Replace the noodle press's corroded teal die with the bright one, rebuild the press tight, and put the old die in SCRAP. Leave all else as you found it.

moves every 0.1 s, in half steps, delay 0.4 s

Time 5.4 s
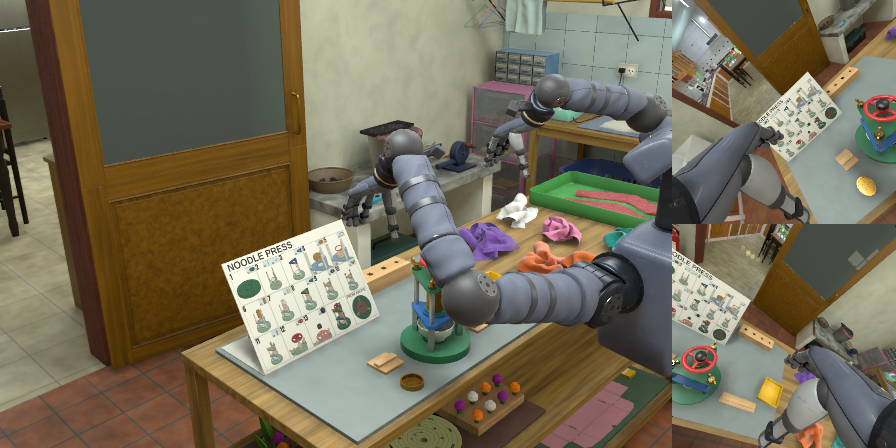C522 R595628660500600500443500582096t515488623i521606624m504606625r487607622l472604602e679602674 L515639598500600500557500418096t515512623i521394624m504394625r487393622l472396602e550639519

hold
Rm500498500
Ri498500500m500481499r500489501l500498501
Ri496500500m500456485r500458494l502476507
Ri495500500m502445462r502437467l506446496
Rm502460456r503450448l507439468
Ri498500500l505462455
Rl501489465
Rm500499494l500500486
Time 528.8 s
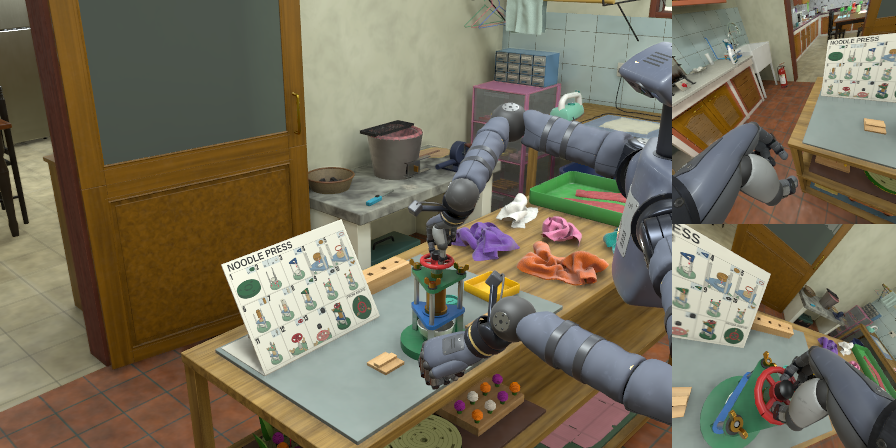C522 R554680646500600500482500598017t512524624i516569625m507543574r490540566l478539560e601608685 L541684530504591542600500491015t515474624i515432625m507457574r490460566l478461559e618645448

Rt517488502i495510501
R504502499500488500500t518488501
R504502499500460500500t520488501i495511500
R503500500499442499500t519488501i494511500e525482526
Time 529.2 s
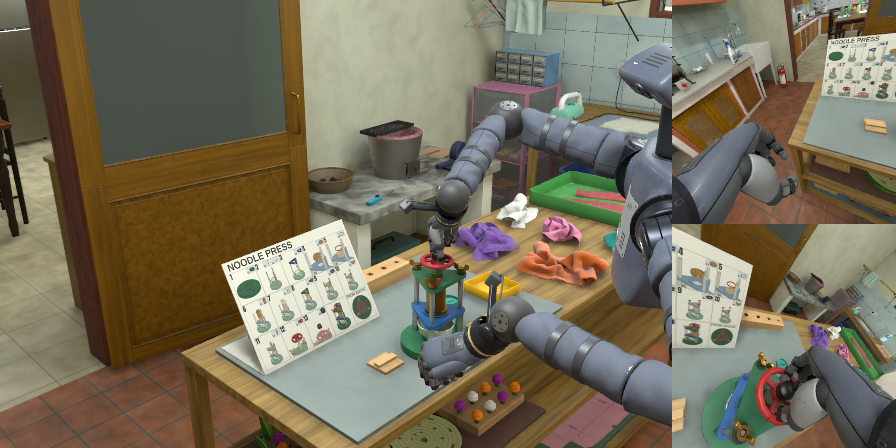C522 R553680646499600501496499600016t508525623i517568625m507543574r490540566l478539560e599605681 L541684530504591542600500491015t515474624i515432625m507457574r490460566l478461559e618645448

R500500500499440499500t517488501
R499494499500456500500
R497482497500480500500i496512500
R496468496t506487501
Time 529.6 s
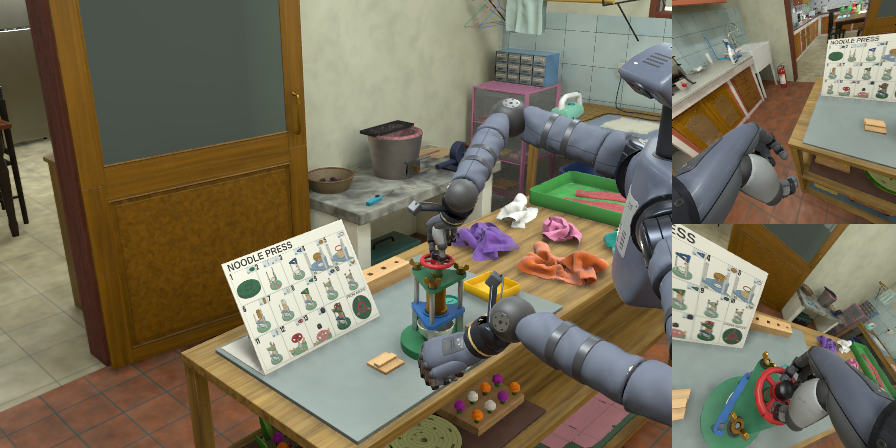C522 R554680646500600501475499597017t515524624i515569625m507543574r490540566l478539560e601605684 L541684530504591542600500491015t515474624i515432625m507457574r490460566l478461559e618645448

R497462497
R499470499t492504500i501494500
R501478501t489516498i503484498m500500498r500500498l501501498
R500486503t490507500i502494500m499500500r500500501l501500500
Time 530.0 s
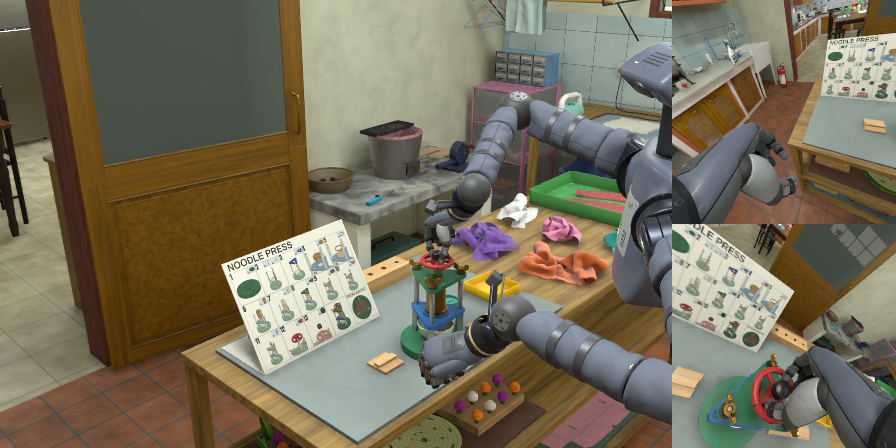C522 R554677647500600500450500587023t526521624i514574625m507543574r490540566l478539560e606602688 L541684531504591542600500491015t515474624i515432625m507457574r490460566l478461559e618645448

Rt495501500i501498500m500500501r500500501
R500500500t498503499i500496499m500501500r500500499l500500499
Rt499501500i500498500m500500501r500499500l500501500
Rt499506499i500494499m500500499r500500499l500500499
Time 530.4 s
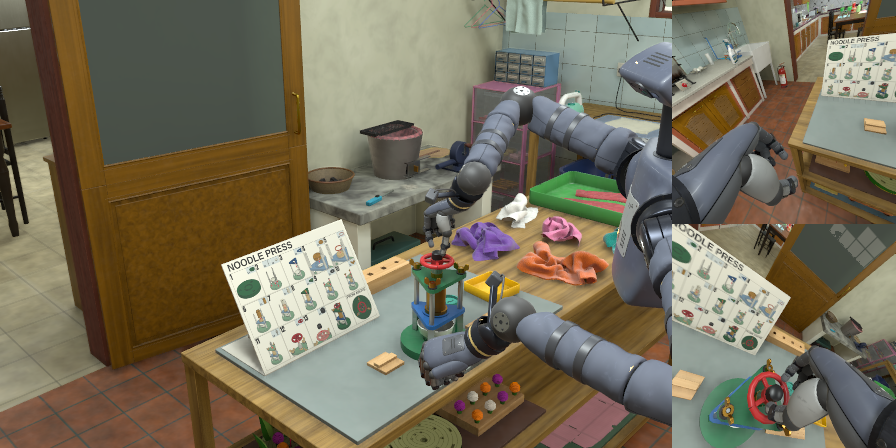C522 R554671646500600500450500587018t519523624i515569625m507543573r490541565l479539559e607599689 L541684530504591542600500491015t515474624i515432625m507457574r490460566l478461559e618645448

Rt499498501i499503501m500500501r500500501l500500501
hold
R501502501i500504501
Rt500499500
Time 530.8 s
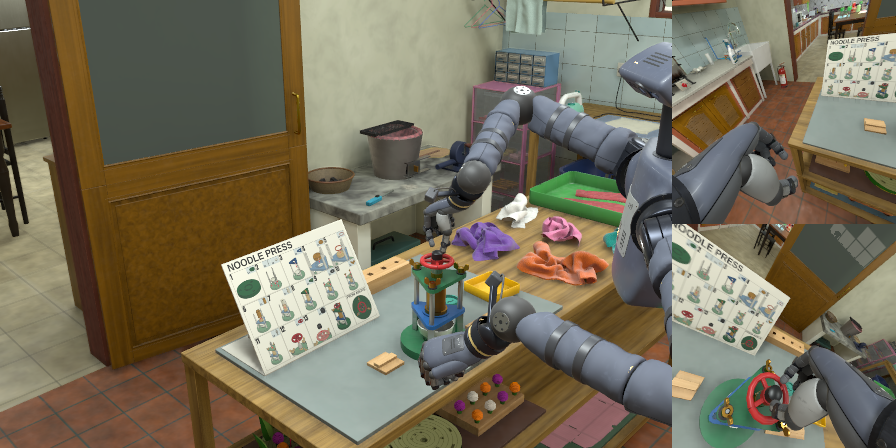C522 R554671646500600500450500587015t515525624i515567625m506543574r490540565l479539559e608598689 L541684530504591542600500491015t515474624i515432625m507457574r490460566l478461559e618645448

hold
hold
R504488510500496500500t500493500i499507500
R507478523500488500500t500485500i499515500
R516486548500474500500t501484500i500516500e558492547
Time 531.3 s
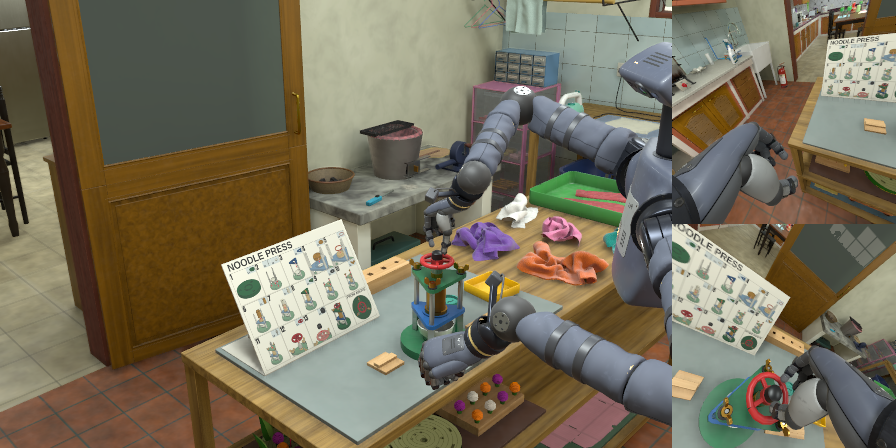C522 R554671646500600500450500587019t515523625i515570626m506544574r490540566l479539560e608599689 L541684530504591542600500491015t515474624i515432625m507457574r490460566l478461559e618645448

R523504574500462500500t500489500e588504569
R530526591499452501500e614526580
R531542598499448501500
R531556595500448500500
